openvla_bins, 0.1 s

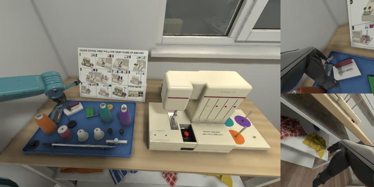R 432 475 452, 0 75 67, 38 -62 69, 96, tips 15 -12 123, 21 106 124, 4 106 125. L -402 57 621, 0 73 69, 85 37 -39, 54, tips 15 0 125, 15 -94 125, 6 -44 74. Base. Head 22 42. Camera 1333, 0 -75 -67

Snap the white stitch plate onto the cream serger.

128 128 128 128 128 128 255 128 128 128 128 128 128 128 128 128 129 127 129 129 117 119 142 128 128 128 128 128 128 128 128 128 128 128 128 128 128
